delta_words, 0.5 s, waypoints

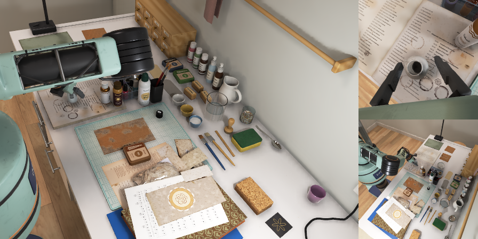R -298 839 939, 16 84 52, 96 0 -28, 70. Camera 883, 8 70 71, 99 -12 0

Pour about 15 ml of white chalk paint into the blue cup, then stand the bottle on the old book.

R left 2 up 44 near 8 tipaway 0
